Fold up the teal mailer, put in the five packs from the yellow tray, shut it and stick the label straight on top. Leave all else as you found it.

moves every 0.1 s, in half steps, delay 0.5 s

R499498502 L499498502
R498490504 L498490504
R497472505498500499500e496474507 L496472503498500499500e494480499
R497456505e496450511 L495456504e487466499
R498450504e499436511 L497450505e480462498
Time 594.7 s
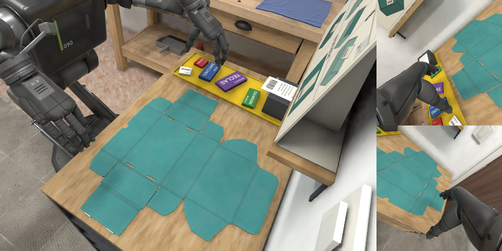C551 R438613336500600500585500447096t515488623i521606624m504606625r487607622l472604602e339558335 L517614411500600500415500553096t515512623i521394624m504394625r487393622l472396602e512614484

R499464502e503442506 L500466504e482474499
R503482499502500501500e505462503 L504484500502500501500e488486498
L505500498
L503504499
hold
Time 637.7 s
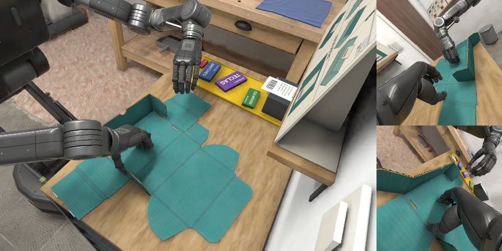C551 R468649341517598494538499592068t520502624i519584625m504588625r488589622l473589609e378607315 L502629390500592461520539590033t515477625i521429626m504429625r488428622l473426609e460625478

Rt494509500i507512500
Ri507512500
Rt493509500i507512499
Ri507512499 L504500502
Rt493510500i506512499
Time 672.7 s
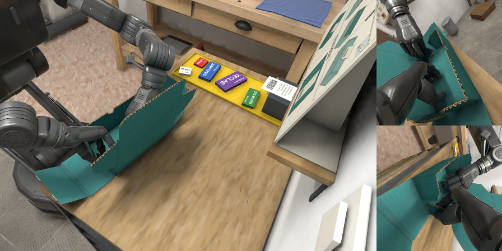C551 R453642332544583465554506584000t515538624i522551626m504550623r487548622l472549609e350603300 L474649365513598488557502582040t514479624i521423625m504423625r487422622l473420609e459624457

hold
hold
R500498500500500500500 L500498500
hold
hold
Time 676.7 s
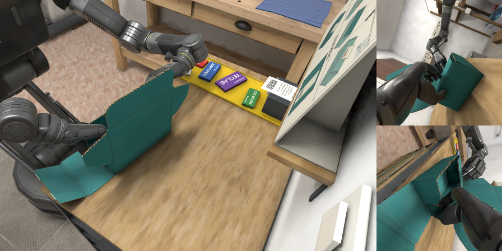C551 R452643333542583463558506581000t514538624i521551626m504550623r487547621l473549609e349604300 L483633374492568427576552540032t515472622i520426625m504424624r487422622l473420609e454635465

Lt500497499
R497520496
L500506500501498494500t500494500m500503500r500503500l500503500
L500516500503496481500t500493500i500504500m500502500r500505500l500505500e498502520
L500524500506492473500
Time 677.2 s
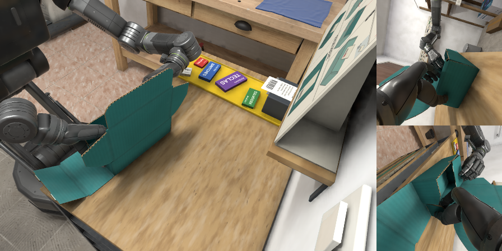C551 R452643333542583463558506581000t514539624i521551626m504550623r487547621l473549609e349604300 L482635373500568427579545542049t515487625i521422625m504423625r487423622l473421609e453637467

L500524500506490473500t500494499i500506500m500502500r500504500l500505500
L501524498506488476500t500495499i500506500m500503500r500504500l500504500
L504522497505486478500t501494499i500506499m500504499l500504500
L505520498505488482500t501493499i500506499m500504499r500503500
L507516499506488489500t501493499i500506499m500504499r500503500l500502500
L509512500506492494500t500493499i500506500m500503500l500502500
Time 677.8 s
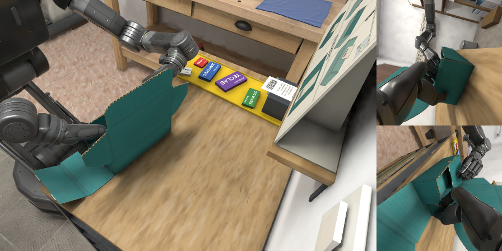C551 R452643333542583463558506581000t514539624i521551626m504550623r487547621l473549609e349604300 L482638374512569429582534546038t515478624i521424625m504425625r487428622l473425609e452638471

L508508502t500493499i500507499m500503500r500503500l500503500
L510508503t500493499i500509499m500504500l500503500
L511508501t501493498i500511498m500504499r500503500l500503500
L512510500t501492498i500513498m500505499r500503500l499503500
L512510500t502492497i500513497m500506499
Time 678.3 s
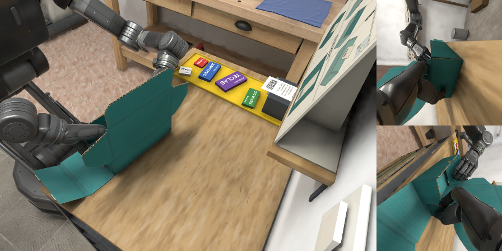C551 R452643333542583463558506581000t514539624i521551626m504550623r487547621l473549609e349604300 L484643374529569434581519556024t516470623i521429625m504431624r487433622l473430609e451640475

L510510499t502491497i499513497r500502500l500502500
Lt502489497i499513497m500506499r500502500l500502500
L509516500t502488496
L509524500t503487496i499514497m500506498l500502500
L507534499t504485495i499515496m501507498r500502499l500502500
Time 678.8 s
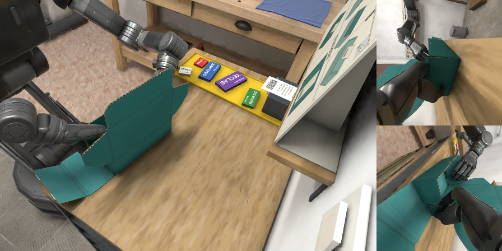C551 R452643333543583463558506581000t514539624i521551626m504550623r487548621l473549609e349604300 L485644374530570435580518557017t515465622i521431625m504434624r487437622l473435609e451640474

L507544499t503484494i500513496r501504498
L507548499t503483493i500512496
hold
Lt505482493i499509497m500504498
hold
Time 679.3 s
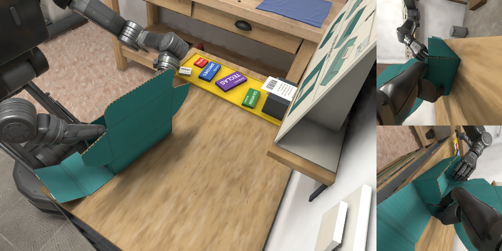C551 R452643333543583463558506581000t514539624i521551626m504550623r487548622l473549609e349604300 L485644374530570435580518557012t514463622i521435625m504437625r487438622l472437609e451640474

Lt506481493i500508498
Lt507480492i500508497m500503499
hold
L508544498t507481492
L508548498t506484494i500506498m500502499
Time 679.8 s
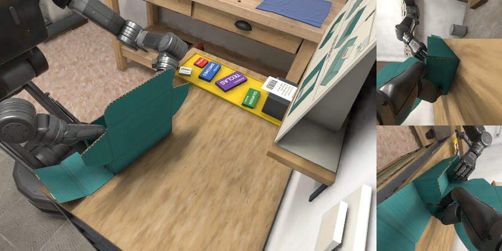C551 R452643333543583463558506581000t514539624i521551626m504550623r487548622l473549609e349604300 L486645374531571437578518559004t511461621i520442623m505442623r488441621l472438609e451640474

L506550497t506486495i500505498m500501499r500501500l500501500
Lt506487496i500505499
Lt506488497i500504499m500501500
Lt506489497
hold
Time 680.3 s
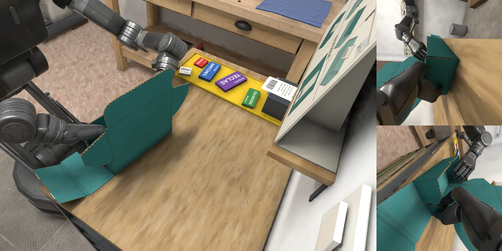C551 R452643333543583463558506581000t514539624i521551626m504550623r487548622l473549609e349604300 L486645374532571438578517560004t511461621i521442623m504441623r488441621l472438609e451640475

hold
R501516498t503518494i499489496m500498499r501497499 L506540494507494488500t507481492i499508497m500503499r500502499l500501500
R501514498t500499500i500501500m500499500r500499500 L505532491519482478500t507478490i499510496m500504498
R501510498m500501500r500501500l500501500 L503522486524476472500t507476490i499513496m500507498r500503499l500502500
R499506497t500499499i500503500m500502500r500502500l500502500 L502514485523474474500r500503499
R498500499t501500499i500505501m500503500r500504500l499503500 L502512488514482483500l500502499
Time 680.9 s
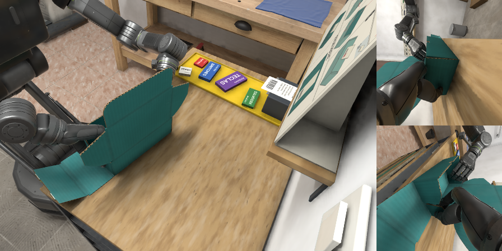C551 R452643333543583463558506581000t514539624i521551626m504550623r487548622l473549609e349604300 L486646374531572438578518560005t511462621i521442623m504441624r488441621l472439609e451640474

R496490503t501500499m500504500l499504500 L500512496506492494500t508476489i500512495l500502499
R491466509t501494500i500515500m500510501r500512500l498512501 Lt508475488m500505498
R483440514t501492500i500518499m500510502l499514501
R476428514t501493500i500514499m500508502r501508499l500511500
R476430510504500502500t501499500i500505499m500504501r501506500l501506499
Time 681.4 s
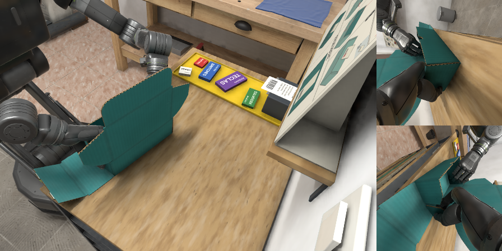C551 R451644333541584464558507581002t513534624i521550626m504552623r487550622l473550609e349604300 L487646373553574459567493574004t510461622i520442624m504442624r488441621l472440609e453637474

R480456482521496507500i500499500l500503499 L502512505502494501500
R487484454539494512500i500497500l500502500 L504512509502488501500
R488502434550494514500 L507512516502480501500t508473487i499513495m501508497
R489504432552494513500t500501500 L507512520502476501500
R488502434552492513500 L506512522502476501500
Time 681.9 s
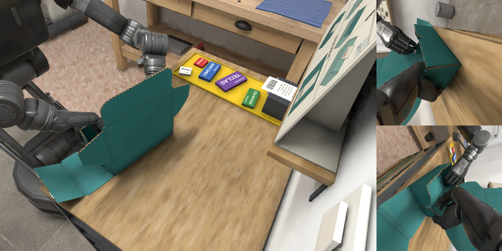C551 R447631335541584465558506581023t515527624i521567625m504563625r487562621l473565609e347598298 L487646373554573459566493575004t510461622i521442624m504441624r488441621l472442608e453637474

R488502434551492515500 L504512518504482500500
R489502437551492515500 L501516510514490496500
R492504441548494513500e535514510 L500520504522494489500
R495504463530496507500 L499524502528498486500
R498500487511498504500 L498528504527500488500
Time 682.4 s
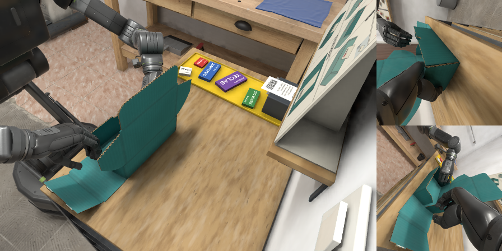C551 R443629322532595503554479582020t515529624i521564625m504564625r488565622l473567609e342602298 L488646376560573467554494584004t510460621i520441624m505441624r488441621l472442608e452639476

L500528504520500493500t508474488i501515495r500501500
hold
hold
R502500501
hold
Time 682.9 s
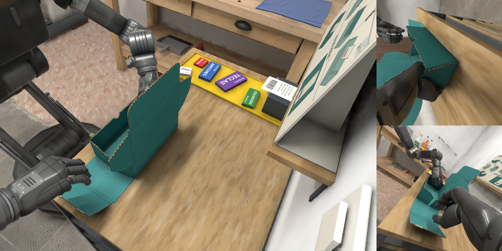C551 R441630312524590535552457574019t515529624i521564625m504564625r488565622l473567609e348606300 L488646376569570480548477584004t511461622i519441624m505442624r488443620l472442608e454636473

hold
hold
R503496504
hold
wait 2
R491510475503500499500t500498500i500502500m500503500r500503500l500502500
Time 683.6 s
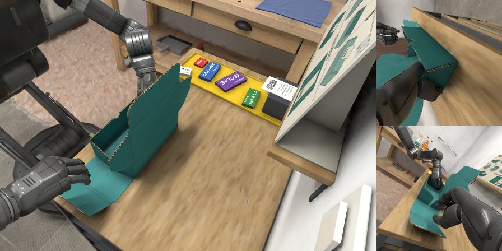C551 R440630312524591535552458574019t515529624i521564625m504564625r488565622l473567609e348606300 L488646376569570481548474584005t511461622i521441624m505442624r488443620l472442608e454636472

R480526453505500496500t500495500i500505500m500506500r500505500l500505500
R484550459506500497500m500505500
R496562486506500497500
R508548507
R508520514
R511498517
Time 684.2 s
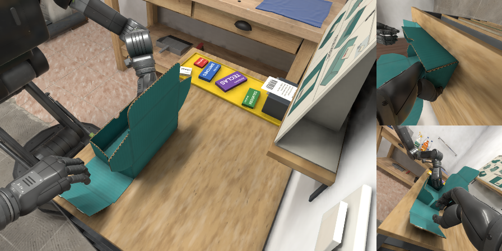C551 R439631309524590536552457574021t515529624i521565625m504565625r488566622l473568609e348607300 L488646376569570481548475584005t511461622i521441624m505442624r488443620l472442608e454636472

R512492520
R513486521e501492498
R512482520t500503500i500497500m500498500r500497500l500497500
R510484519t500506500i500495500m500495500r500495500l500495500
R509490516t500501500i500495500r500495500
